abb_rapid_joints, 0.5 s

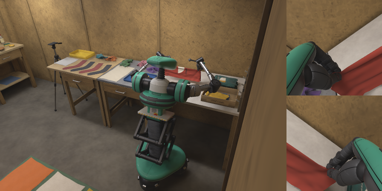R joints 96 47 -63 95 55 -70 43, 686 -178 179, 23 9 -97, 97 6 24, 0, tips 15 39 124, 22 49 125, 4 50 125, -12 47 122, -28 49 109. L joints 84 38 -44 95 44 -80 36, 685 174 180, 23 -7 -97, -97 5 -24, 0, tips 15 -39 125, 20 -52 126, 5 -50 124, -12 -47 121, -28 -49 110. Torso joints 141. Base. Camera -1386 -656 1164, 74 42 -53, 46 -88 -5
T_ROB_R: MoveAbsJ [96.4,46.6,-62.6,94.7,54.7,-69.8,42.6], vmax, fine, tool0;
T_ROB_R: g_MoveTo 0.0;
T_ROB_R: Set_thumb [14.7,38.6,124.4];
T_ROB_R: Set_index [22.2,48.8,125.2];
T_ROB_R: Set_middle [4.5,50.2,124.5];
T_ROB_R: Set_ring [-12.4,47.4,122.1];
T_ROB_R: Set_little [-28.0,48.5,109.5];
T_ROB_L: MoveAbsJ [83.6,38.2,-43.9,94.7,44.0,-79.7,36.2], vmax, fine, tool0;
T_ROB_L: g_MoveTo 0.0;
T_ROB_L: Set_thumb [15.3,-39.1,124.7];
T_ROB_L: Set_index [19.7,-51.6,125.9];
T_ROB_L: Set_middle [4.9,-49.8,124.2];
T_ROB_L: Set_ring [-12.3,-46.9,121.2];
T_ROB_L: Set_little [-27.6,-48.6,109.5];
Set_torso [141.2];
Set_base [0.0,0.0,0.0];

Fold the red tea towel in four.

T_ROB_R: MoveAbsJ [96.3,46.6,-62.6,94.8,54.6,-69.8,42.7], vmax, fine, tool0;
T_ROB_R: Set_thumb [18.9,70.0,109.2];
T_ROB_R: Set_index [18.3,30.0,115.9];
T_ROB_R: Set_middle [4.8,43.1,120.9];
T_ROB_R: Set_ring [-12.4,47.7,122.0];
T_ROB_R: Set_little [-27.9,48.5,109.5];
T_ROB_L: MoveAbsJ [83.4,38.4,-43.8,94.9,43.9,-79.6,36.3], vmax, fine, tool0;
T_ROB_L: Set_thumb [18.9,-71.3,108.2];
T_ROB_L: Set_index [19.5,-32.0,116.8];
T_ROB_L: Set_middle [5.2,-43.7,120.5];
T_ROB_L: Set_ring [-12.3,-47.2,121.2];
T_ROB_L: Set_little [-27.8,-49.0,109.5];
